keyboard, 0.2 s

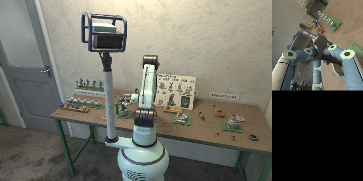R -142 843 1360, -94 23 24, 24 97 1, 13, tips 0 -10 145, 14 9 145, -15 7 146. Base. Camera 996, -2 49 87, 100 3 0

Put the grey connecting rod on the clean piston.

> x3 thumb 0 -4 2 index 10 4 11 middle -11 3 12
